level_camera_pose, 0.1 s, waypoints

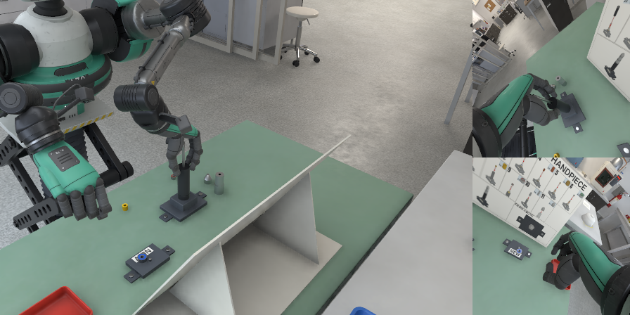R -222 505 567, 7 100 3, 77 -3 -64, 9, tips 17 30 107, 18 65 108, 7 43 74, -10 40 66, -22 39 60. L -83 541 776, 1 100 -2, -61 -1 -79, 23, tips 14 -26 124, 24 -64 125, 5 -65 125, -10 -43 56, -22 -42 51. Base. Camera 656, 3 55 84, 100 -6 0
R444626392507600503577497436009t500500500i500500500m500500500r500500500l500500500 L479635444501600498439499421023t500500500i500500500m500500500r500500500l500500500 B500500500

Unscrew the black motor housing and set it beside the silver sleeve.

R445626392507600503577497436009t500499500r500499499 L479635444500600499461499408027t501502500i500497500m500499499l501501500
